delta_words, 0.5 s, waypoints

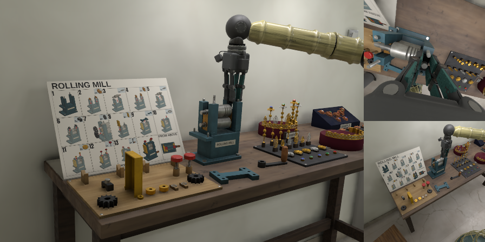R 186 190 1298, -1 100 -1, 83 2 55, 18. Base. Camera 400, 1 22 98, 100 -4 0

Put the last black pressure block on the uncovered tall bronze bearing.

R right 0 open 15 B500500500
